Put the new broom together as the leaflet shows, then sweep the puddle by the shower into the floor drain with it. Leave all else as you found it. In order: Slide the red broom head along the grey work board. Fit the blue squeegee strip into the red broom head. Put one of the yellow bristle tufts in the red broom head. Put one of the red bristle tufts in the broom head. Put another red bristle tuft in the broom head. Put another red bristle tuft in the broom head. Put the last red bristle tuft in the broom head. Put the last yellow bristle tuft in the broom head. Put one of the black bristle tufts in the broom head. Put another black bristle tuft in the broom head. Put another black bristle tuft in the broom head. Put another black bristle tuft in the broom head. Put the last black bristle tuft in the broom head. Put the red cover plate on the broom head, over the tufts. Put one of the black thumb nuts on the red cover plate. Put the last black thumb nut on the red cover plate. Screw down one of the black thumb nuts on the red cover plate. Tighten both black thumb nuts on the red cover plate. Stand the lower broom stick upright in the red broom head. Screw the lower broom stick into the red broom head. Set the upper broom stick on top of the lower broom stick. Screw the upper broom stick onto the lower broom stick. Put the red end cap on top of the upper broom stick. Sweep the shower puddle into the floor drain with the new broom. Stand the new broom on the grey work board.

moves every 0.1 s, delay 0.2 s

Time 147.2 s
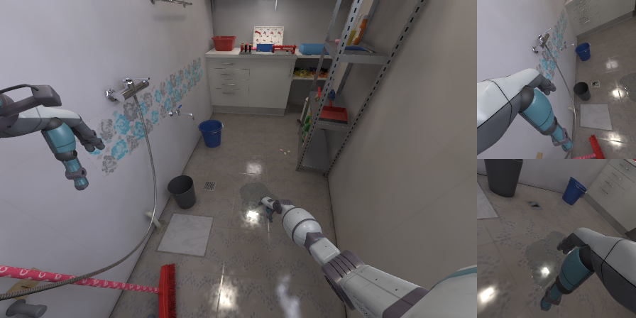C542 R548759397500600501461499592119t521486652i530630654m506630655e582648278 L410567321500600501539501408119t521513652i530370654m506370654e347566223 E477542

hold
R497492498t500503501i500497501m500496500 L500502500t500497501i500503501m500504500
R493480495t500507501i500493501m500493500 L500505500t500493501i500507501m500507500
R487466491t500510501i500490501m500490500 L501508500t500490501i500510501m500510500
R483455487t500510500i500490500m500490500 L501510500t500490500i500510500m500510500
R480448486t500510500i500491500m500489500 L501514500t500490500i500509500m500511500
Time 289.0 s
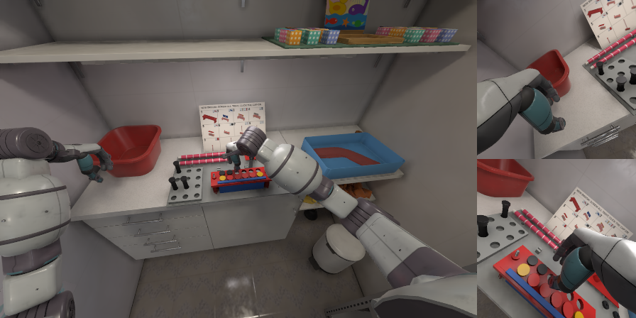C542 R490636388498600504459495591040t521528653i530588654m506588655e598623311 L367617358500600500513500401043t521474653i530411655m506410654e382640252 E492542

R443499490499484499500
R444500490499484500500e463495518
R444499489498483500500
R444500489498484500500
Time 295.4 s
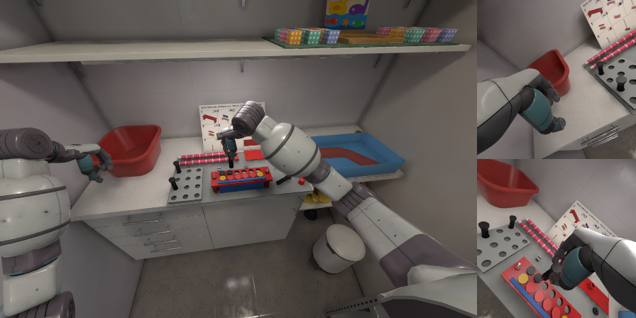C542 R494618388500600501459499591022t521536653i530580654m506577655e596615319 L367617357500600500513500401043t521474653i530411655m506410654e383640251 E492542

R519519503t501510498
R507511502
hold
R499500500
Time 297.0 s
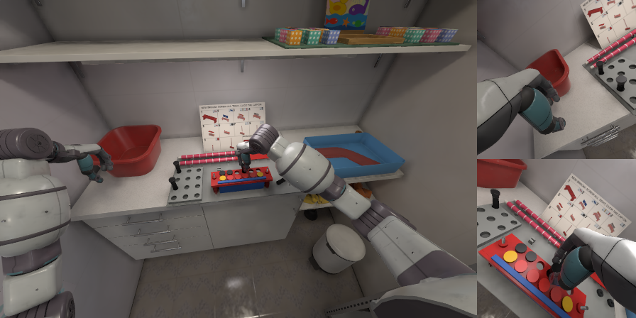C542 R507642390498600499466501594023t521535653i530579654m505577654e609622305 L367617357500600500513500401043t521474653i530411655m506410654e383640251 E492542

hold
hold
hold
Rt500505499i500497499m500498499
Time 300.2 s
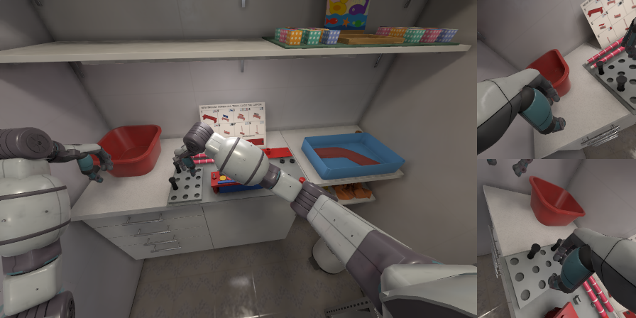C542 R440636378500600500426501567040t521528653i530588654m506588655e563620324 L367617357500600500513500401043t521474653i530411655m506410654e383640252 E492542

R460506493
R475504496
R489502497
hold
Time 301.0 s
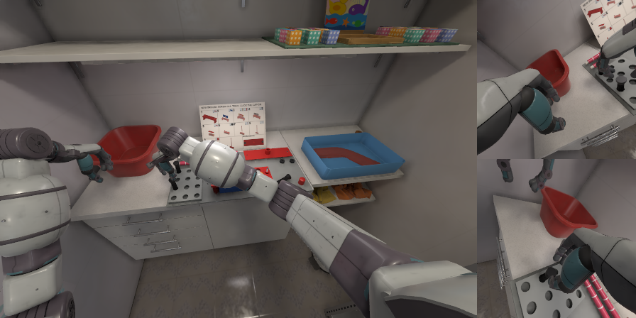C542 R420639374500600500424500565040t521528653i530588654m506588655e544619324 L367617357500600500513500401043t521474653i530411655m506410654e383640251 E492542

R500523502
R501519501501500500500
R501513500
hold
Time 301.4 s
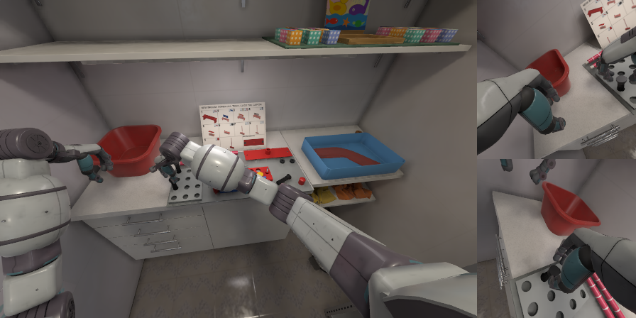C542 R420646375500600500424500565040t521528653i530588654m506588655e545622322 L367617357500600500513500401043t521474653i530411655m506410654e383640251 E492542

hold
hold
hold
Rt500503500i500498500m500496500
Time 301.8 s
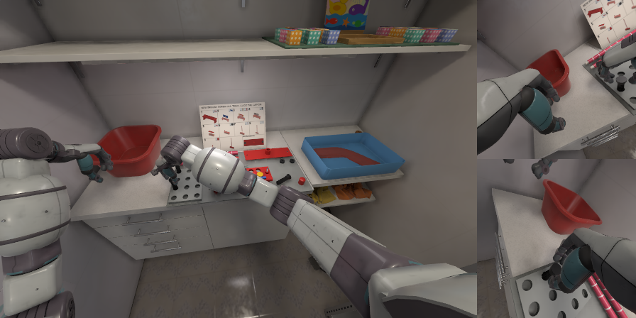C542 R420648375500600500424500565040t521528653i530588654m506588655e545622322 L367617357500600500513500401043t521474653i530411655m506410654e383640252 E492542

Rt500504500i500496500m500495500
Rt500504500m500495500
Rt500503500i500496500m500495500
Rt500503500i500497500m500495500
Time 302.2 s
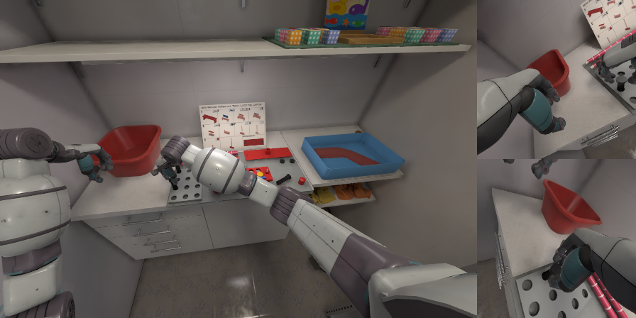C542 R420648375500600500424500565032t521532653i530585654m506584655e545622322 L367617357500600500513500401043t521474653i530411655m506410654e383640251 E492542

Rt500503500i500496500m500495500
Rt500503500i500496500m500495500
Rt500499500i500501500m500495500
Rt500502500i500499500m500499500
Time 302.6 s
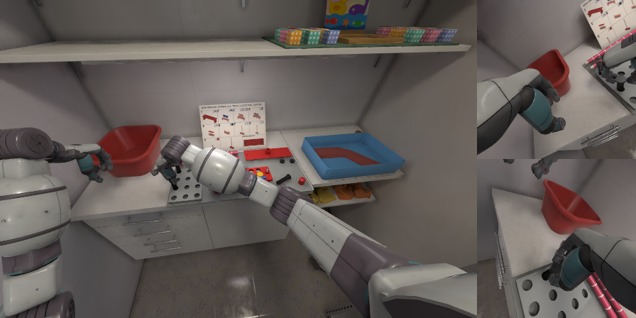C542 R420648375500600500424500565026t521534653i530581654m506578655e545622322 L367617357500600500513500401043t521474653i530411655m506410654e383640251 E492542

Rt501509498i500496499m500499499
Rt501512497i500494498m500498498
hold
Ri499493499m500496499
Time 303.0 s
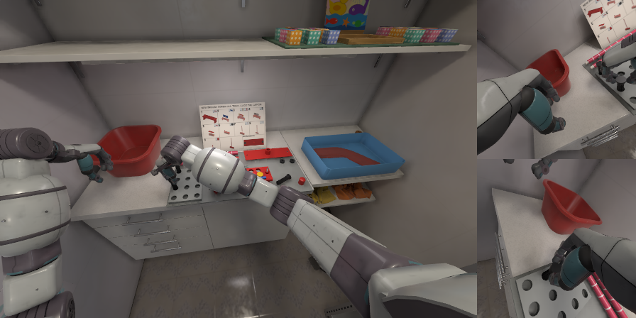C542 R420648375500600500424500565023t521535653i530581654m506577655e545622322 L367617357500600500513500401043t521474653i530411655m506410654e383640251 E492542

Rt500509498i499492499
hold
Rt500510498
R499494500i500492498
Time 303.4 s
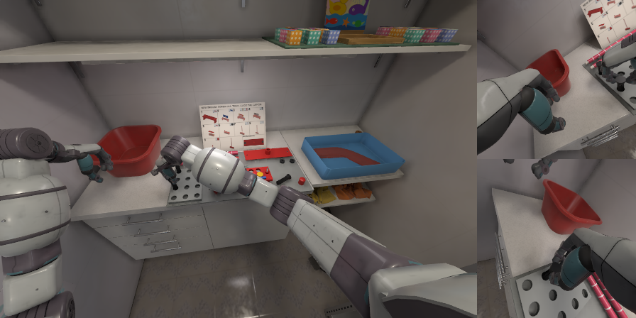C542 R420648375500600500424500565022t521536653i530581655m506576655e545622322 L367617357500600500513500401043t521474653i530411655m506410654e383640251 E492542

R499482500t501511497
R500470500t501512497
R500462500i500491497e497482513
R500456500m500496498
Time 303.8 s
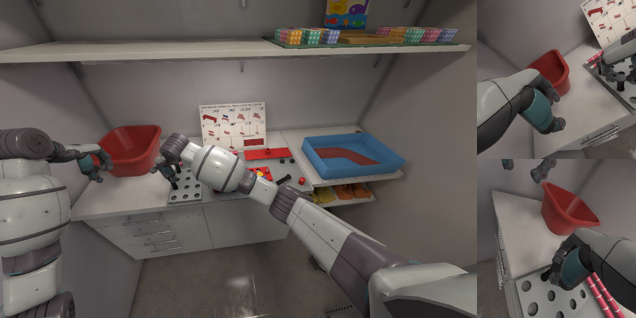C542 R420641375500600501424499565022t521536653i530581655m506576655e544620324 L367617357500600500513500401043t521474653i530411655m506410654e383640251 E492542

R501448501t501512497
R512453502499502500500
R531467505500505499500
R549485509500507499500t501514497i499490498
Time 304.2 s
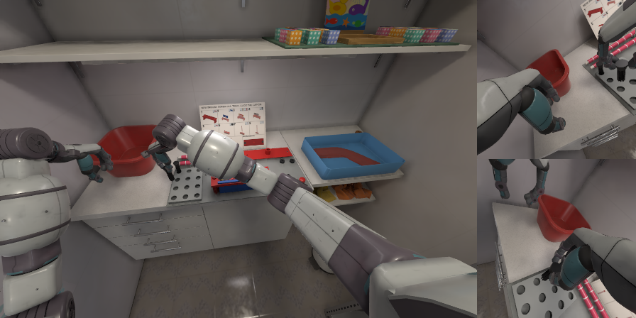C542 R421622375500600501424499565021t521536653i530580654m505575654e543612329 L367617357500600500513500401043t521474653i530411655m506410654e383640252 E492542

R557494510500509500500
R559499511499509500500i499490497
R558500510499509500500e545504494
R557501510499509499500e545503494
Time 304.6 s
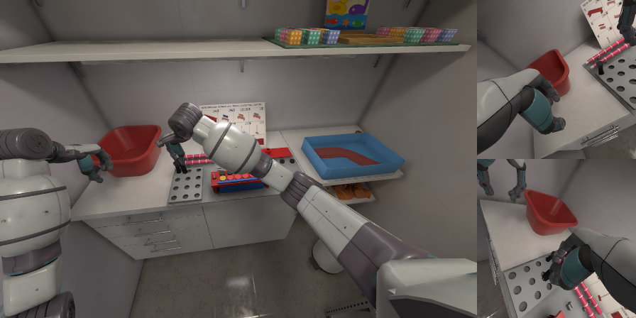C542 R439618378500600501431499573021t521536653i530580655m505576654e554613329 L367617357500600500513500401043t521474653i530411655m506410654e383640251 E492542

R557500510500510499500e544502492
R557501510500510499500
R558499510500509500500
R558500510499509500500
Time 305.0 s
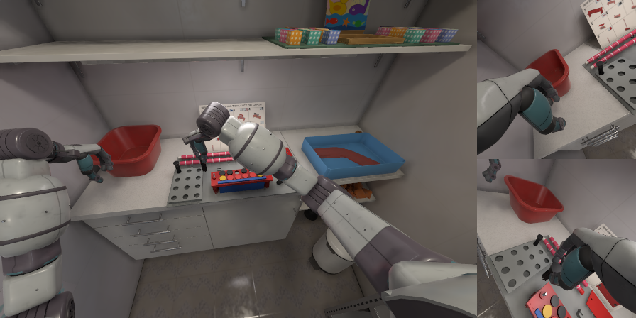C542 R465618383500600501443499582021t521536653i530580654m505576654e577615325 L367617357500600500513500401043t521474653i530411655m506410654e383640251 E492542

R558502510499509499500
R558500510500509499500
R557500510500509499500
R557501510500510500500e540494484
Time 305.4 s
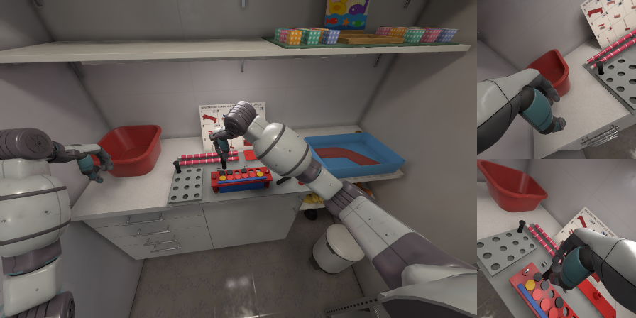C542 R486618386500600500452500588021t521536653i530580654m505576654e589616321 L367617357500600500513500401043t521474653i530411655m506410654e383640251 E492542

R557503510500510500500
R549509509500507499500
R535518506499504499500
R518519503
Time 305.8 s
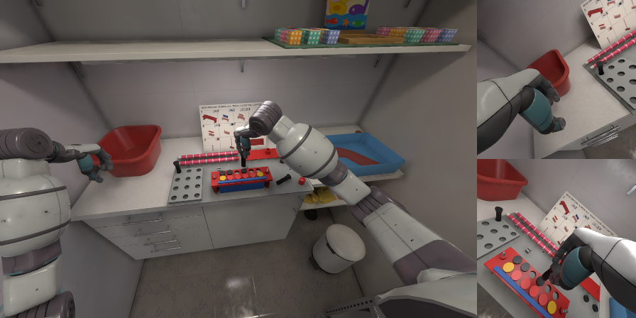C542 R509619390499600501464499593021t521536653i530580654m505576654e606614313 L367617357500600500513500401043t521474653i530411655m506410654e383640251 E492542

R507511501
hold
hold
hold
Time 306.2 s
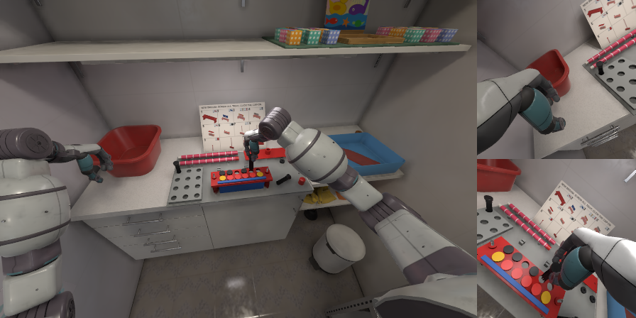C542 R516625392500600500466500594021t521536653i530580654m505576654e613615308 L367617357500600500513500401043t521474653i530411655m506410654e383640251 E492542

R502505500501500502500
R504510499501500504500
R504516499
R502518499
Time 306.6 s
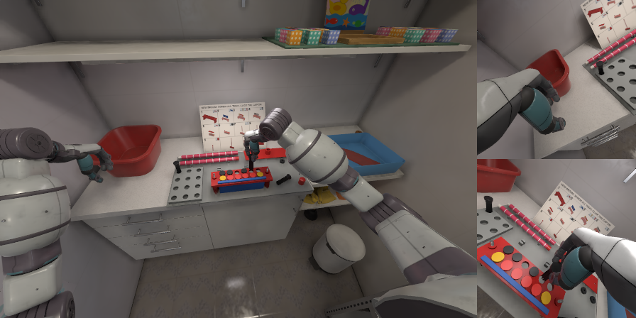C542 R516626392499600500466499594021t521536653i530580654m505576654e614615307 L367617357500600500513500401043t521474653i530411655m506410654e383640251 E492542

R500524500
R500535500500500500500
R500533501t500511497i500491498m501496500
R500527500
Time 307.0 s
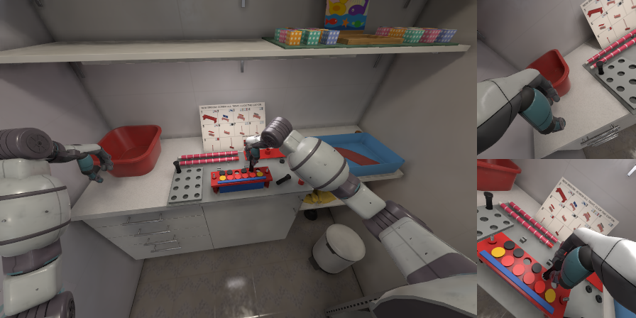C542 R517636391497600500466498594015t521540652i530577653m505574653e615620302 L367617357500600500513500401043t521474653i530411655m506410654e383640251 E492542

R500516500
Rt501512497
hold
hold
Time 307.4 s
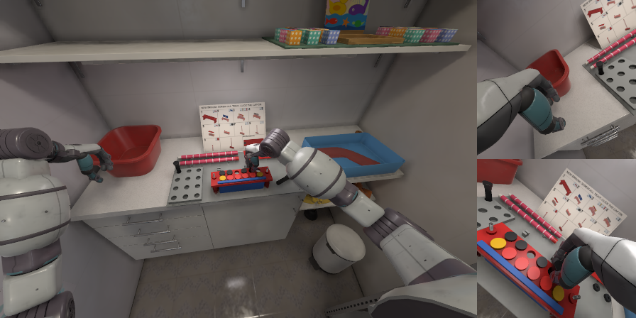C542 R517643391497600501466498594014t521540652i530576654m506573655e615622299 L367617357500600500513500401043t521474653i530411655m506410654e383640252 E492542

hold
Rt501511497i499493498
R500500500t500505499i500497499m500498499
Rt500499500i501500500m500501500
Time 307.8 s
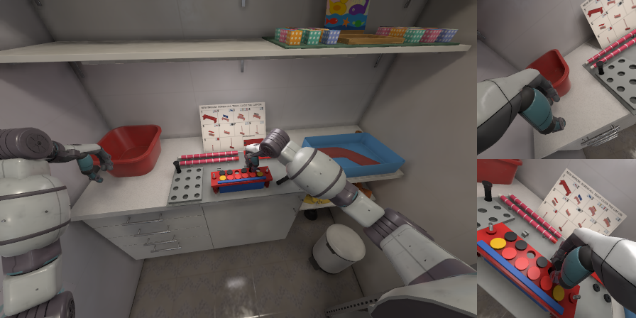C542 R517643391497600501466498594014t521540653i530576654m506574655e616622299 L367617357500600500513500401043t521474653i530411655m506410654e383640251 E492542

Ri500501500
Rt500499500m500501500
Ri499501500m500501500
Rt500498500i500502500m500502500
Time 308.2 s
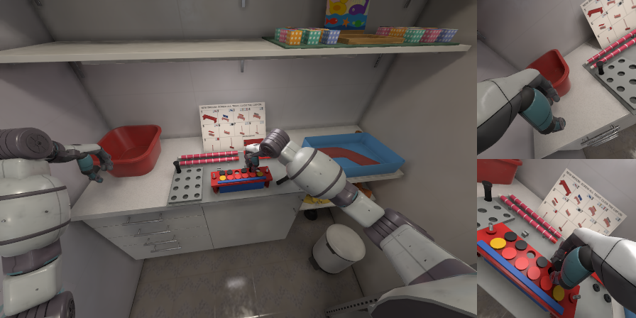C542 R517643391497600501466498594018t520538653i530578654m506575655e616622299 L367617357500600500513500401043t521474653i530411655m506410654e383640251 E492542

Rt500494500i500506500m500507500
Rt501490500i500510500m500512500
hold
hold
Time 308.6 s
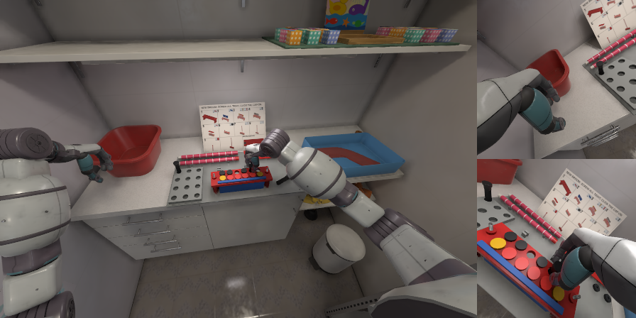C542 R517643391497600501466498594031t521532653i530584654m506582655e616622299 L367617357500600500513500401043t521474653i530411655m506410654e383640251 E492542

Ri500501500
hold
hold
hold
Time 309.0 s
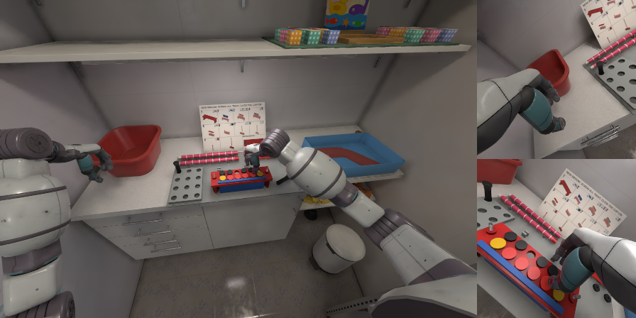C542 R517643391497600501466498594040t521528653i530589654m506588655e615622299 L367617357500600500513500401043t521474653i530411655m506410654e383640251 E492542

R500491500
R500479500
R500471500
R500472500
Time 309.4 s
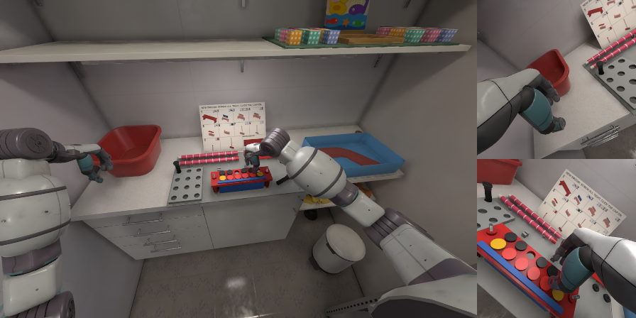C542 R517641391497600501466498594040t521528653i530589654m506588655e615622299 L367617357500600500513500401043t521474653i530411655m506410654e383640251 E492542

R500481500
R500490500
hold
hold
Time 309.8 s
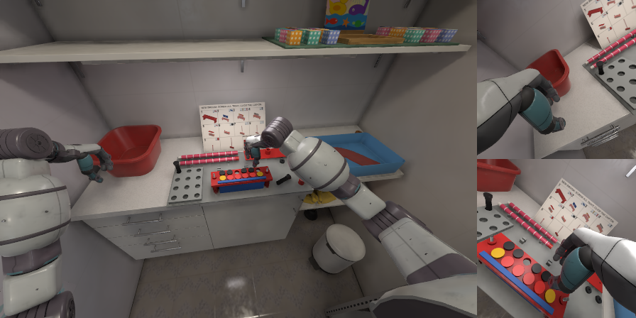C542 R517632391497600501466498594040t521528653i530589654m506588655e615619303 L367617357500600500513500401043t521474653i530411655m506410654e383640252 E492542

hold
hold
Re490512496
R499500500e479524492
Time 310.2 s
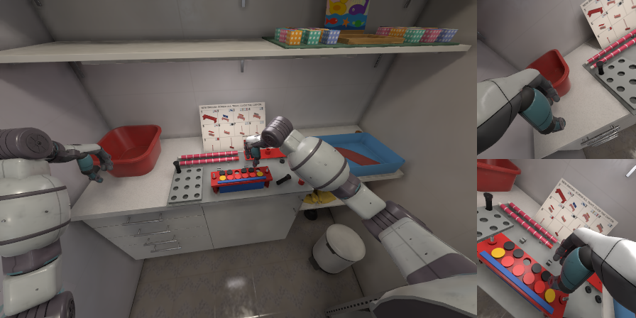C542 R517631391497600501466498594040t521528653i530589654m506588655e615619303 L367617357500600500513500401043t521474653i530411655m506410654e383640251 E492542

Re472531489
Re470530489
Re468529489
Re466528489
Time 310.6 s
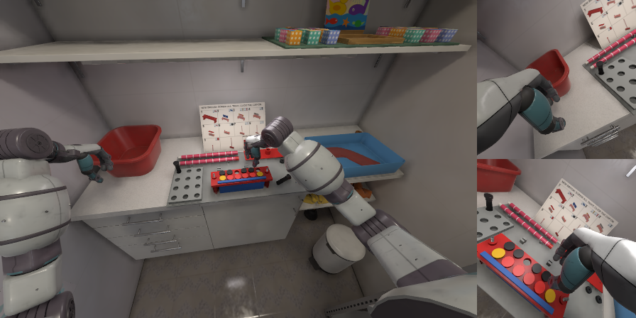C542 R517631391496600501466498594040t521528653i530589654m506588655e609626300 L367617357500600500513500401043t521474653i530411655m506410654e383640251 E492542

Re464526489
Re463524490
R499500500e462522490
Re460520490
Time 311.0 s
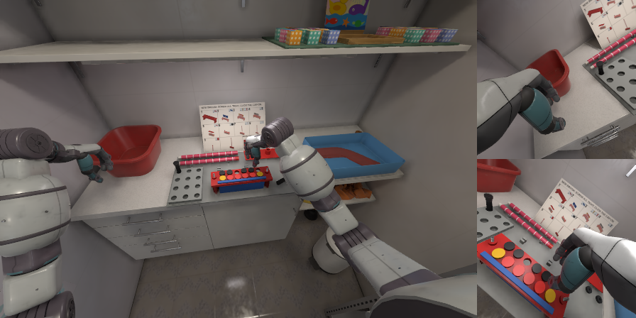C542 R517631391496600501466498594040t521528653i530589654m506588655e595638296 L367617357500600500513500401043t521474653i530411655m506410654e383640252 E492542

Re459518491
Re458516491
R499501499e460514491
Re473508495
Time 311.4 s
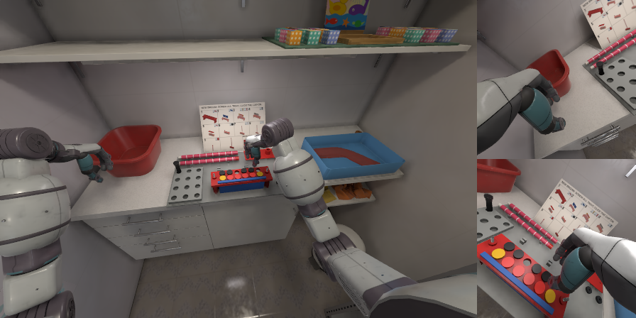C542 R517631392496600501466498594040t521528653i530589654m506588655e579646292 L367617357500600500513500401043t521474653i530411655m506410654e383640252 E492542

hold
hold
hold
hold
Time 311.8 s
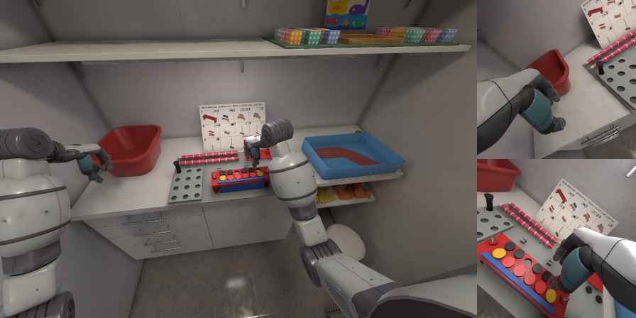C542 R517631391497600501466498594040t521528653i530589654m506588655e568650289 L367617357500600500513500401043t521474653i530411655m506410654e383640251 E492542

hold
R512500501500498500500
R526500502500496500500
R542500502499495500500
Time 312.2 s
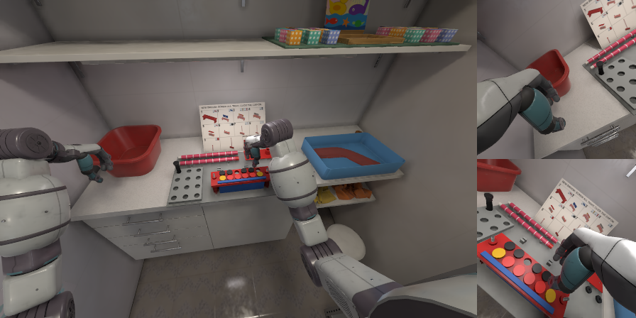C542 R518631391497600501466498594040t521528653i530589654m506588655e570650289 L367617357500600500513500401043t521474653i530411655m506410654e383640251 E492542

R551500502499494499500
R556500503499494499500
R556500503500493499500
R555501503500493499500e532493493
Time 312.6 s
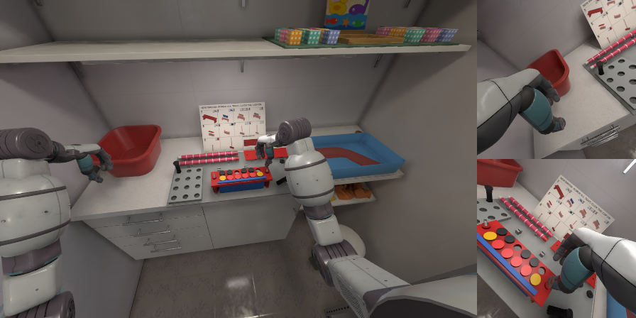C542 R534631392498600500459499591040t521528653i530589654m506588655e578648288 L367617357500600500513500401043t521474653i530411655m506410654e383640251 E492542

R554504502500493499500
R549515502499494499500
R541529502499495499500
R526542501
